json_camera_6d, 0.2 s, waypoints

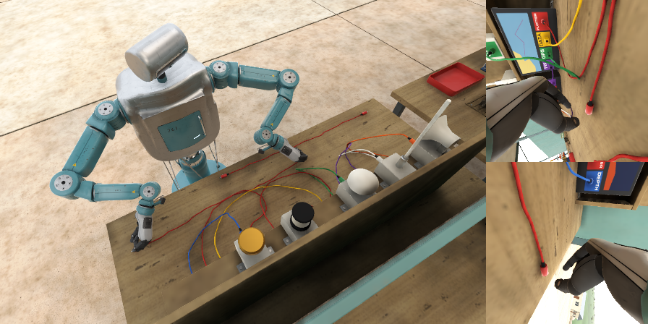R -417 316 967, -66 67 34, 45 71 -54, 13, tips 16 27 125, 15 66 126, 6 43 74. L 272 -36 1158, 69 -3 72, -56 -65 51, 13, tips 16 -27 124, 15 -66 125, 6 -43 74. Base. Camera 995, -7 -58 -81
{"right": {"position": [-0.417, 0.316, 0.967], "rotation": [0.603, 0.201, 0.772, 0.453, 0.710, -0.539], "gripper": 0.013, "thumb": [0.016, 0.027, 0.125], "index": [0.015, 0.066, 0.126], "middle": [0.006, 0.043, 0.074]}, "left": {"position": [0.272, -0.036, 1.158], "rotation": [-0.451, 0.760, 0.468, -0.563, -0.649, 0.512], "gripper": 0.013, "thumb": [0.016, -0.027, 0.124], "index": [0.015, -0.066, 0.125], "middle": [0.006, -0.043, 0.074]}, "base": [0.000, 0.000, 0.000]}

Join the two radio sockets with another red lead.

{"right": {"position": [-0.416, 0.324, 0.981], "rotation": [0.605, 0.205, 0.770, 0.445, 0.714, -0.540], "gripper": 0.013, "thumb": [0.016, 0.027, 0.125], "index": [0.015, 0.066, 0.126], "middle": [0.006, 0.043, 0.074]}, "left": {"position": [0.273, -0.029, 1.171], "rotation": [-0.451, 0.760, 0.469, -0.562, -0.650, 0.512], "gripper": 0.013, "thumb": [0.016, -0.027, 0.124], "index": [0.015, -0.067, 0.125], "middle": [0.006, -0.044, 0.074]}, "base": [0.000, 0.000, 0.000]}
